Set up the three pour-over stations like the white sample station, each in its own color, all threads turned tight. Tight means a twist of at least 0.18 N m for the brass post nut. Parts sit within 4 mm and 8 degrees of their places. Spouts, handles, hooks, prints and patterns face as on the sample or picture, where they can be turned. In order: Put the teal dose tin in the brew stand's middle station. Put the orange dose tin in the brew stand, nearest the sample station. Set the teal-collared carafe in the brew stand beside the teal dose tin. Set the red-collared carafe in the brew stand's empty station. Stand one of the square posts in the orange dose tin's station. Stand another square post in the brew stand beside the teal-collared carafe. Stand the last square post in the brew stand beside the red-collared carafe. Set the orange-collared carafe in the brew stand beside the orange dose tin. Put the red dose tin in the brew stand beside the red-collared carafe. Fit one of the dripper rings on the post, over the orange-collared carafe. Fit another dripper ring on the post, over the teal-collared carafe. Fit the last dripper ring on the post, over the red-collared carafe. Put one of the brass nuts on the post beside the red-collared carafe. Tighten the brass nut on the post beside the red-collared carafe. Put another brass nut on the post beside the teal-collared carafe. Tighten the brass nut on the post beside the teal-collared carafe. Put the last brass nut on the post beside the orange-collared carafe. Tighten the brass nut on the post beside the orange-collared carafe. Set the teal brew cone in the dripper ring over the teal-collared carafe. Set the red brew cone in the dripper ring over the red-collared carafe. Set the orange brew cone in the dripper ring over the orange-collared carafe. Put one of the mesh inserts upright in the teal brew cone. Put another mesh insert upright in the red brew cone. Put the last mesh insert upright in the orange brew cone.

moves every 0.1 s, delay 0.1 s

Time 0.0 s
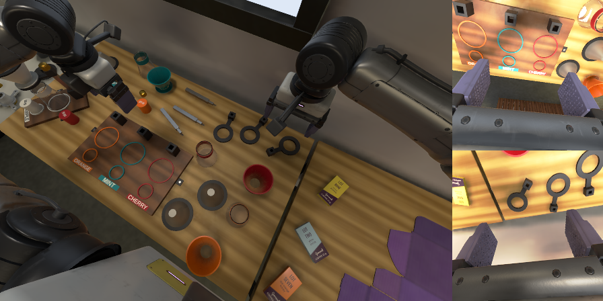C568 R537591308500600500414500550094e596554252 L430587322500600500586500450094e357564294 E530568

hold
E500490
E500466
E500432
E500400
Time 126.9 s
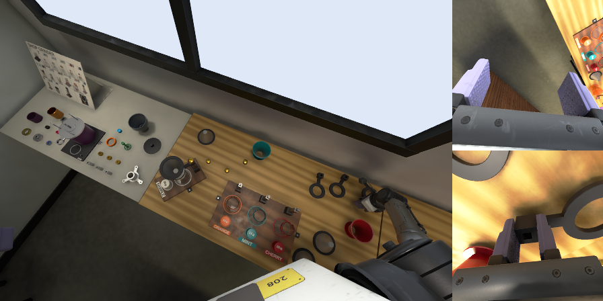C569 R668728266500600499586500551026e629629218 L388585235500600500594500534094e362561161 E480569

R491463503500482500500e518473478
R482474506500481500500e512480485
R477483508500481500500e508487492
R473489510500481501500e506491496
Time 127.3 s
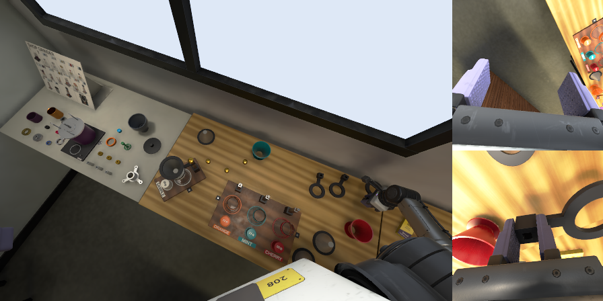C569 R662712268501600499567500574026e637617208 L388585235500600500594500534094e362561161 E480569

R472492510500481501500e505493499
R472493510500481500500e504494501
R472493510500481500500e504494503
R472493510500482500500e504494504
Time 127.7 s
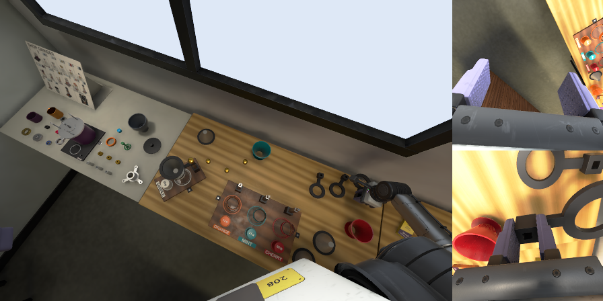C569 R652709272501600499547500588026e639614208 L388585235500600500594500534094e362561161 E480569

R472493510500482500500
R472492511500481500500
R472492511500481500500
R471492510500482500500
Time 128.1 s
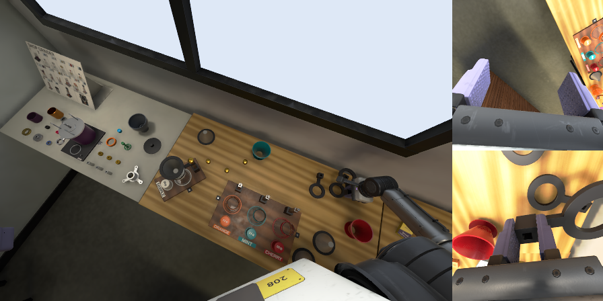C569 R638706277501600499517501599026e641612211 L388585235500600500594500534094e362561161 E480569

R471492510500482501500
R472492510500481501500
R472492511500481500500
R472493510501481500500
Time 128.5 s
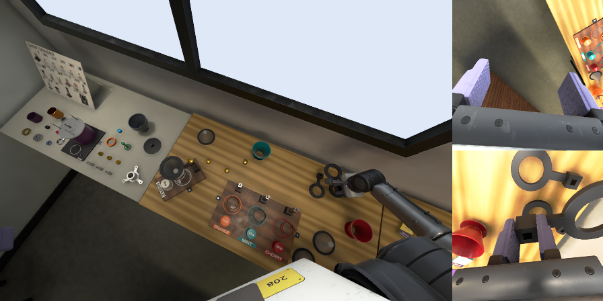C569 R627703281501600499492501600026e642611215 L388585235500600500594500534094e362561161 E480569

R472493510501481500500
R472492510500482500500e503498519
R472492511500482500500
R472492511500481501500
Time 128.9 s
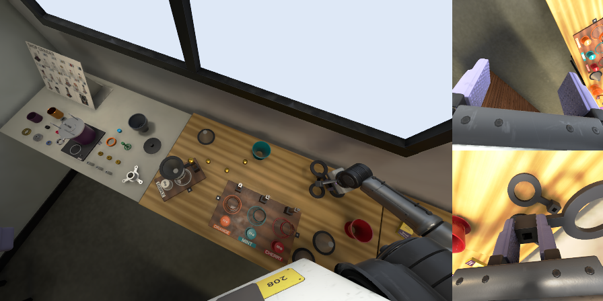C569 R615700285502600500464501593026e643611222 L388585235500600500594500534094e362561161 E480569

R471492509500481501500
R471492508500481500500
R471492507500481500500
R471493506500482500500
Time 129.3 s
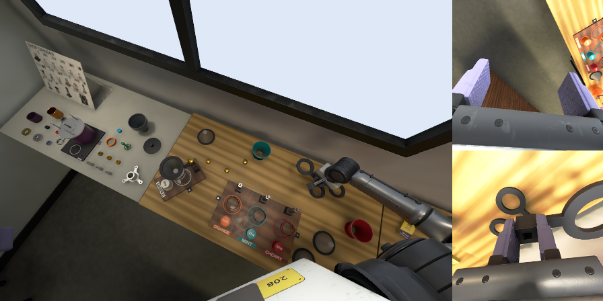C569 R601696289502600500437501577026e642612232 L388585235500600500594500534094e362561161 E480569

R471493505500482500500
R471492504500481500500
R471492503500481501500
R470492501500481501500
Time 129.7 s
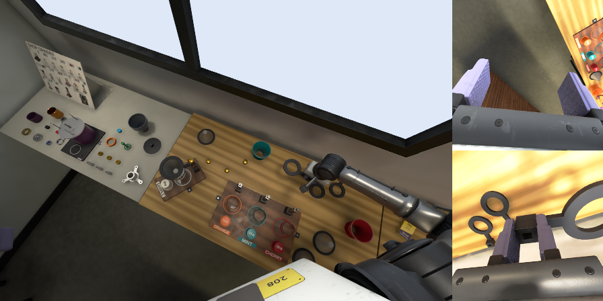C569 R588693292502600500417501556026e640615238 L388585235500600500594500534094e362561161 E480569

R470493499500481500500
R470492498500481500500
R470492498500482500500
R470492497500482501500
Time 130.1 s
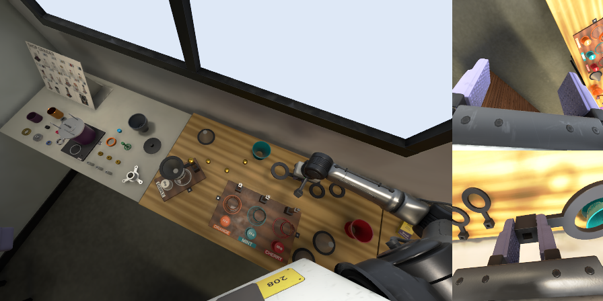C569 R577690291502600501406501534026e637618242 L388585235500600500594500534094e362561161 E480569

R470493497500481501500
R470493497500481500500
R469492497500482500500
R469492497500482501500
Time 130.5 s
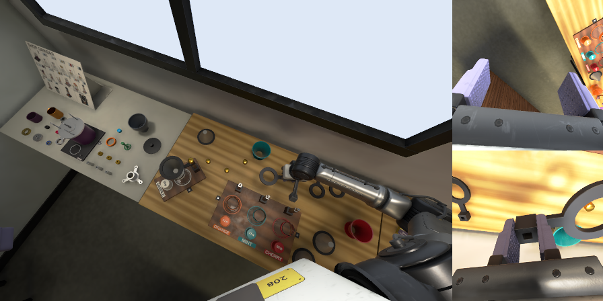C569 R562686290501600501400501503026e629625249 L388585235500600500594500534094e362561161 E480569

R470492497500481501500
R470492497500481500500
R470493497500481500500
R470493497500481500500
